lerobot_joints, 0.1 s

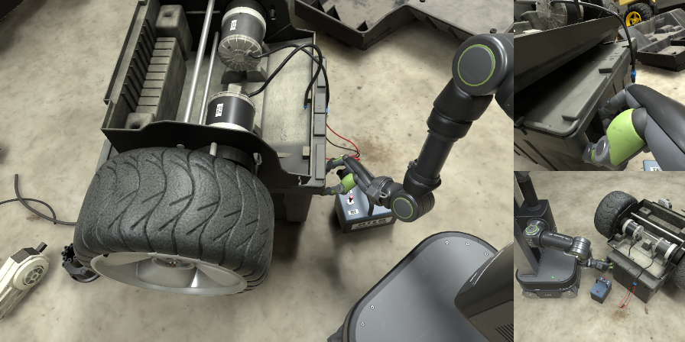R joints 91 19 22 111 -13 75 41, 461 -38 259, 54 66 -53, 77 -64 -2, 37, tips 14 16 113, 23 70 114, 7 69 112, -12 47 56, -26 45 51. Torso joints 268. Camera 173 294 1119, 42 -23 -88, -63 -77 -10
{"j1.pos": 91.3, "j2.pos": 18.7, "j3.pos": 22.1, "j4.pos": 110.6, "j5.pos": -12.8, "j6.pos": 74.8, "j7.pos": 40.8, "grip.pos": 45, "thumb_x.pos": 13.9, "thumb_y.pos": 16.3, "thumb_z.pos": 113.4, "index_x.pos": 23.4, "index_y.pos": 70.1, "index_z.pos": 113.6, "middle_x.pos": 6.6, "middle_y.pos": 69.3, "middle_z.pos": 112.3, "ring_x.pos": -11.9, "ring_y.pos": 47.0, "ring_z.pos": 55.7, "little_x.pos": -25.6, "little_y.pos": 45.0, "little_z.pos": 51.2, "t1.pos": 268.1}

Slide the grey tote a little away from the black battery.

{"j1.pos": 94.8, "j2.pos": 22.3, "j3.pos": 17.0, "j4.pos": 107.5, "j5.pos": -19.5, "j6.pos": 68.5, "j7.pos": 45.1, "grip.pos": 26, "thumb_x.pos": 22.8, "thumb_y.pos": 69.2, "thumb_z.pos": 89.0, "index_x.pos": 23.3, "index_y.pos": 59.1, "index_z.pos": 111.7, "middle_x.pos": 5.9, "middle_y.pos": 56.4, "middle_z.pos": 106.8, "ring_x.pos": -12.0, "ring_y.pos": 47.4, "ring_z.pos": 55.2, "little_x.pos": -25.4, "little_y.pos": 45.1, "little_z.pos": 51.2, "t1.pos": 268.0}
